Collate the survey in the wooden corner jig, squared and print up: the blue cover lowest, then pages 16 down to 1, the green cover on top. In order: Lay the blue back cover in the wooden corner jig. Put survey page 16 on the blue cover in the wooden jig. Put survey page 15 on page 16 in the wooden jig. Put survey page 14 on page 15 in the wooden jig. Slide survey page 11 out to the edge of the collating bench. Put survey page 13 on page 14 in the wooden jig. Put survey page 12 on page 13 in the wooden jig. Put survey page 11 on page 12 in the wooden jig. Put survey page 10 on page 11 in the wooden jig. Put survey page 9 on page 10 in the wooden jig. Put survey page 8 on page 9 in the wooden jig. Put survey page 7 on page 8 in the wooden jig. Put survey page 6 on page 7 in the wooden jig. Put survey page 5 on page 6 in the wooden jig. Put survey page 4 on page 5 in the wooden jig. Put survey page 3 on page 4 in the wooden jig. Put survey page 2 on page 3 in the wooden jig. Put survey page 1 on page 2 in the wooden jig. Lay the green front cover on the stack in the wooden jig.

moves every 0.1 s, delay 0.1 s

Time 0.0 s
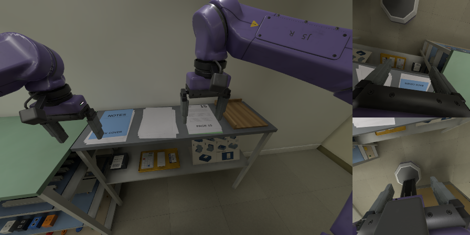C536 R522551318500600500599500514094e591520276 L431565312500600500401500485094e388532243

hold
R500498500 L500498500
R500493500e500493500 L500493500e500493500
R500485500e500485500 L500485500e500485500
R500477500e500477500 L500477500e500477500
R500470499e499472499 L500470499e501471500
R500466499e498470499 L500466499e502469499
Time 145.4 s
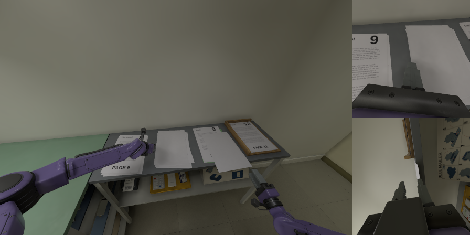C536 R605653333490501599501600499035e635585235 L466645371517572567597500475000e397583279

R454514500
R472509502495496500500
hold
hold
hold
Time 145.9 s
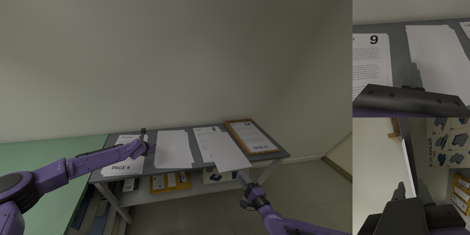C536 R590657332483512598502599488035e635584240 L466644371517572567597500475000e397583279

hold
hold
R499500509
R498500518
R497500526
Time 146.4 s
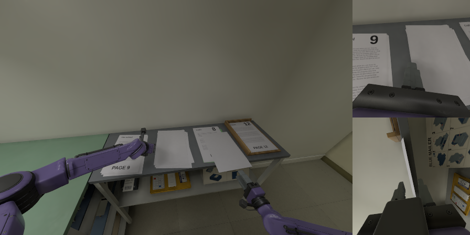C536 R590657333482512598502599488035e635584241 L466644371517572567597500475000e397583279

R497500528
R497499525
R497499518500501499500
R498499511
hold
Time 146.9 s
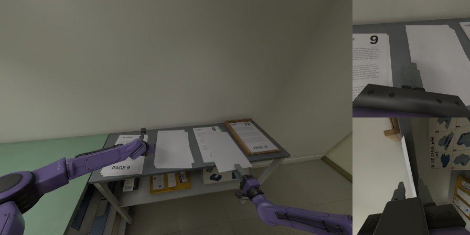C536 R589657342483512598502599488035e634583252 L466644371517572567597500475000e397583279

hold
R500500501500500500465
hold
hold
hold
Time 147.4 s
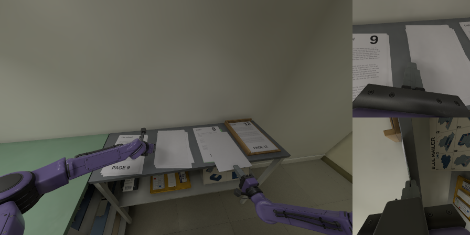C536 R589657344483512598503599488002e634583254 L466644371517572567597500475000e397583279

hold
hold
R500478503501500501500
R500456507
R500438513502501501500
R501431517502501500500
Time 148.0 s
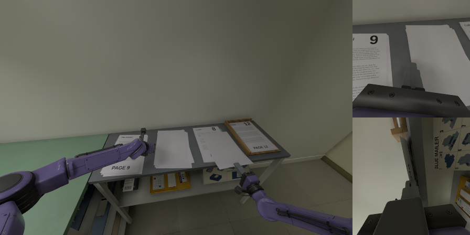C536 R589650345484512598502599488002e635584247 L466644371517572567597500475000e397583279

R502430522501502500500
R503431526
R503432527500503500500
R504431525499504500500
R506431523498505500500
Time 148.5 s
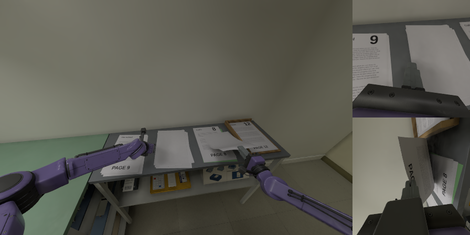C536 R590624354487511598502599489002e635585232 L466644371517572567597500475000e397583279

R507431521496505499500
R509431518495506498500
R510431514494505496500
R513432505493503489500
R514435496493499481500
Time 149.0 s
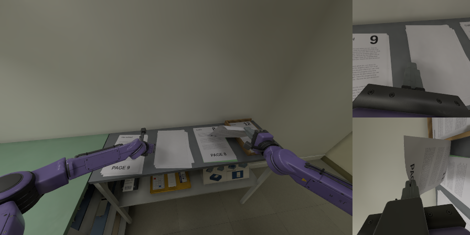C536 R594597362494517598504598483002e635578233 L466644371517572567597500475000e397583279

R515446487494495470500
R514458482496490462500e494469476
R513472483497488457500
R511482487499487454500
R510488492500488453500
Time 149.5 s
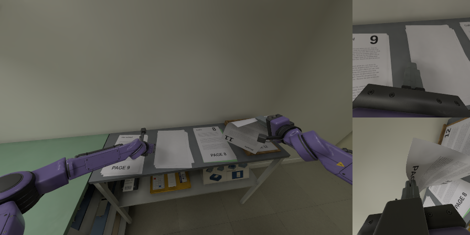C536 R600579357496526597546586479002e634568227 L466644371517572567597500475000e397583279

R509492495501488453500
R509494498501488453500
R508496499501488453500
R508497500501489453500
R507498500501489454500e490472498
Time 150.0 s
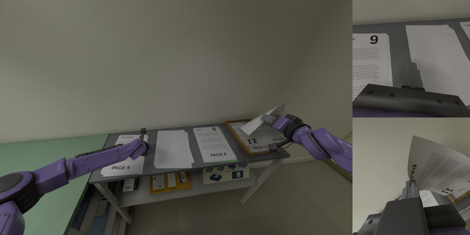C536 R603576355497527596590542491002e631558223 L466645371517572567597500475000e397583279

R507499501501489454500e490472498
R507499501501489453500
R507499502501489453500
R507499502501489453500
R507500503500490454500
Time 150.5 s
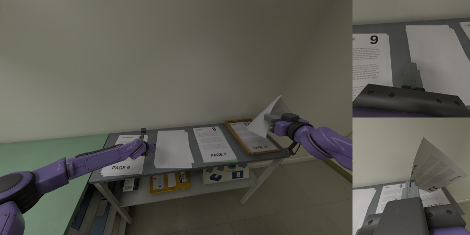C536 R606576356500527596598481505002e627548223 L466644371517572567597500475000e397583279

R507500503500490454500
R507501505500490453500
R508501506501489453500
R508502507501489453500
R509502509501489453500
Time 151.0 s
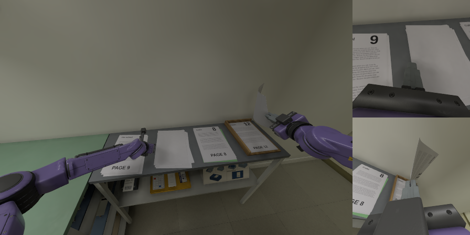C536 R609576358503526597566427517002e624540225 L466644371517572567597500475000e397583279

R509502511502490453500
R510503515504490454500
R513505526509490460500
R516508538514490468500
R520512550518492481500
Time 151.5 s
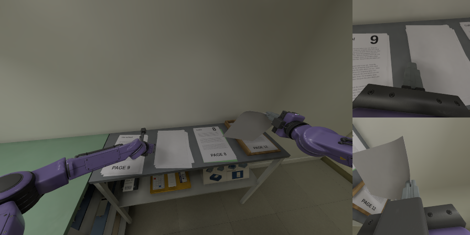C536 R614577364503518598510402518002e625540230 L466644371518572567597500475000e397583279

R522514559520494492500
R523515564519497499500
R522513567518499502500
R523511566516502501500
R527508564514504501500
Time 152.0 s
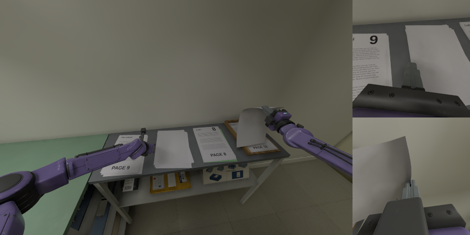C536 R623582387498493600499400493002e635570247 L466644371517572567597500475000e396583279

R532507558511503501500
R538506550508500501500
R538513534503497501500e483515538
R536526514498494501500e490503523
R529536489494492501500
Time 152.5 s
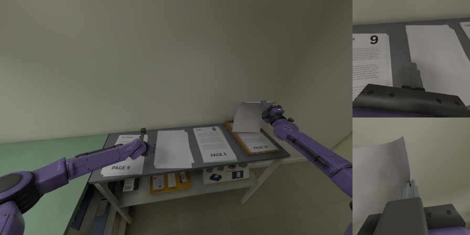C536 R636585406498481598499402481002e629585268 L466644371517572567597500475000e397583279

R522541466492493501500
R515543451492494500500
R511543443492496500500
R508545442492496500500
R507549444492497499500
